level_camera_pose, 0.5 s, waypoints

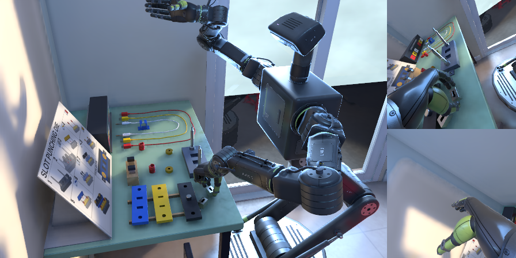R -115 251 1208, -72 -17 -67, -68 -2 73, 96, tips 15 -12 123, 21 106 124, 4 106 125, -13 107 122, -28 104 102. L 61 787 896, 0 100 1, 47 1 -88, 38, tips 15 -20 124, 24 -73 125, 6 -73 125, -10 -40 66, -22 -39 59. Camera 815, 0 52 85, 100 0 0
R471563552428483433432498573096t500500500i500500500m500500500r500500500l500500500 L515697474500600501547501412038t500500500i500500500m500500500r500500500l500500500

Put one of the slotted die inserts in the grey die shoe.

L515698474500600501547501412012t500494500i500508500m500508500r500500499
